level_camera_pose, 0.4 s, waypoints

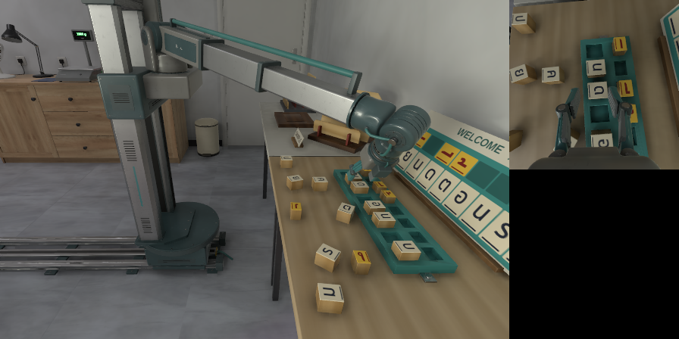R 302 343 639, 1 79 61, 100 0 -2, 48. Base. Camera 421, 1 46 89, 100 -1 0
R575586410501579561600500498048 B500500500

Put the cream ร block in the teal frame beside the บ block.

R554585375524576560593500462056
